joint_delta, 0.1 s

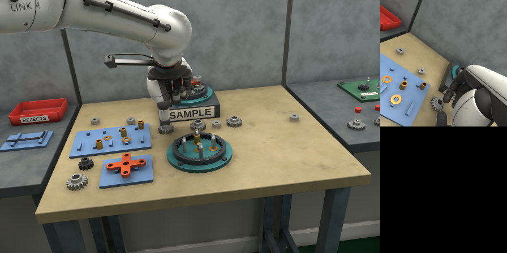R joints 26 20 90 18 45 -61, 699 -218 906, 3 -1 -100, 100 7 3, 10, tips 24 44 155, 25 90 157, 9 61 105, -14 58 93, -30 55 85. Torso joints 363. Base. Camera -70 -291 1289, 88 1 -47, -2 -100 -6

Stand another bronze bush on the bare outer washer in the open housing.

R455519481482481558499t500501500i500500500m499501500r500500500l501500500 B500500500
